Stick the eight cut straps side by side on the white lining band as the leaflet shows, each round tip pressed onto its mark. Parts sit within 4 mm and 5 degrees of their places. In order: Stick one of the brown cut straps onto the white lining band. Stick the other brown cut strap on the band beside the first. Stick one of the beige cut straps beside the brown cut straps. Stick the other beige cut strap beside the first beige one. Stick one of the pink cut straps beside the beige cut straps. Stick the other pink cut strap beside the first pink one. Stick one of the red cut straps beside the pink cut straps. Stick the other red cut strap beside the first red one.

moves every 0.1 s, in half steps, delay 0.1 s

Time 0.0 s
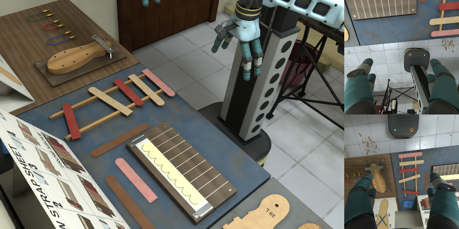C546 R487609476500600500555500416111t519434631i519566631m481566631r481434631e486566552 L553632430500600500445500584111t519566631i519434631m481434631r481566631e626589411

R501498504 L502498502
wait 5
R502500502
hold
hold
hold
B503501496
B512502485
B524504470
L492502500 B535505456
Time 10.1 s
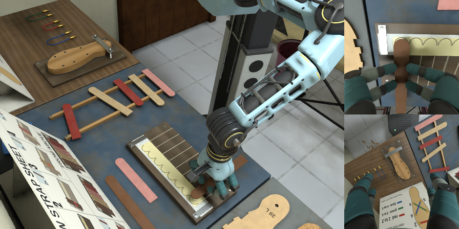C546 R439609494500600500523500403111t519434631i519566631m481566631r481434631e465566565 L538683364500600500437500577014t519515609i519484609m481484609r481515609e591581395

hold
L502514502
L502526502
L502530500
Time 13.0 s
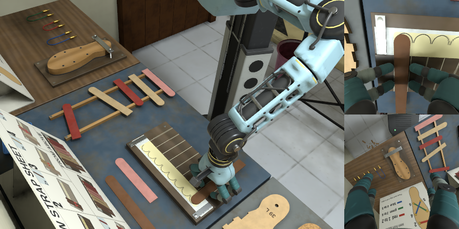C546 R439609494500600500523500403111t519434631i519566631m481566631r481434631e465566565 L539688365500600500434500575025t519520609i519479609m481479609r481521609e589582393

L502502502t500501500
Lr500501500
hold
Lt500495500i500505500m500505500r500495500
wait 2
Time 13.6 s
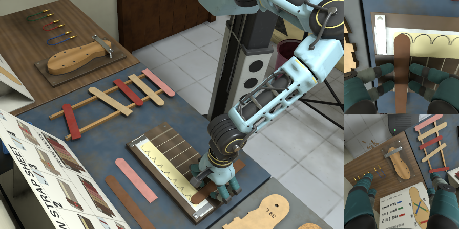C546 R439609494500600500523500403111t519434631i519566631m481566631r481434631e465566565 L539689365500600500434500575024t519520609i519480609m481479609r481520609e589582393

Lt500497500i500505500m500505500r500495500
Lt500499500i500501500m500501500r500499500
Lt500498499i500504498m500504498r500497498
Lt500497498i500505497m500505497r500495497
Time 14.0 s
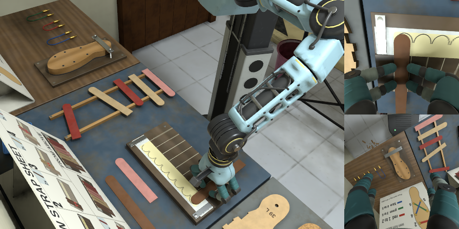C546 R439609494500600500523500403111t519434631i519566631m481566631r481434631e465566565 L539688365500600500434500575015t519516609i519484608m481484608r481515608e589582393

L500496502t500496498
L500488502i500506497m500506497r500494497
L500476502500504500500
L500472502500508500500t500495497i500507495m500507496r500493496
L502484502
L501498504i500509495m500508495r500492495
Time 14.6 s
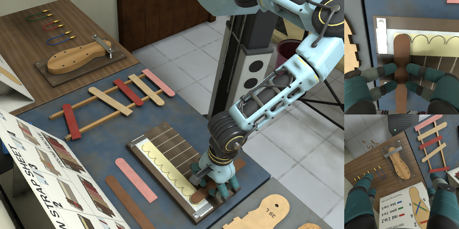C546 R439609493500600500523500403111t519434631i519566631m481566631r481434631e465566565 L539686365500600500435500576014t519515609i519484609m481484609r481515609e590581394

L502504502
Lt500494496i500510494m500510494r500491494
hold
hold
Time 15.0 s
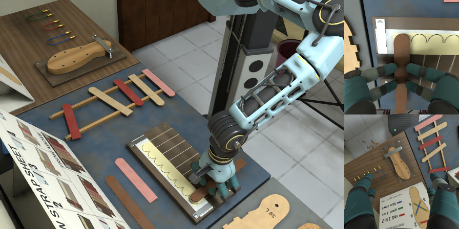C546 R439609493500600500523500403111t519434631i519566631m481566631r481434631e465566565 L539686365500600500436500577014t519515609i519484609m481484609r481515608e590581394

L502508502
L502514502500502500500
L502514502
hold
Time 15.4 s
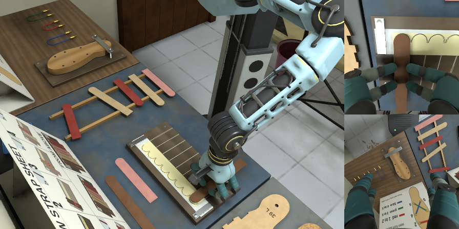C546 R439609494500600500523500403111t519434631i519566631m481566631r481434631e465566565 L539687365500600500437500577014t519515609i519484609m481484609r481515608e589581393

hold
hold
Lt500495497i500507495m500507495r500493495
Lt500498499i500503498m500502498r500498498
Lt500501500i500499500m500499500r500501500
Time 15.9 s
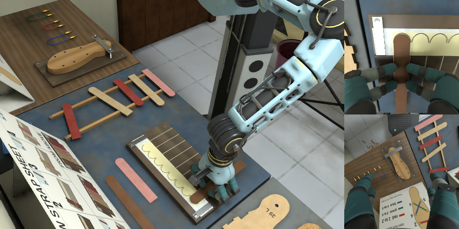C546 R439609494500600500523500403111t519434631i519566631m481566631r481434631e465566565 L539688365500600500437500578014t519515609i519484609m481485609r481515608e589581393

Lt500502500i500498500m500498500r500502500
hold
hold
L500498502t500501500i500499500
L493492496m500499500r500501500
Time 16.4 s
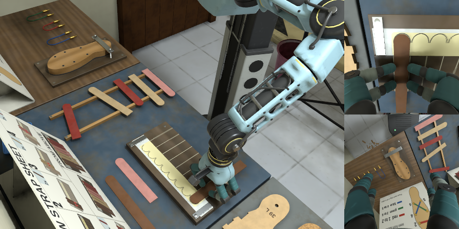C546 R439609494500600500523500403111t519434631i519566631m481566631r481434631e465566565 L539688365500600500437500578018t519517609i519483609m481483609r481517609e589581393

L482486490502500498500
L460484487503500495500
L441488487506500493500
L450498493
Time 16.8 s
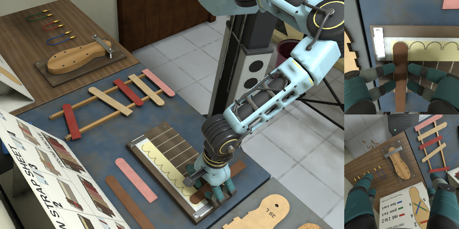C546 R439609494500600500523500403111t519434631i519566631m481566631r481434631e465566565 L535686363502600502437500578019t519518609i519482609m481482609r481518609e587582392

L472506498503500497500
L492514500
L502518502
L502516502
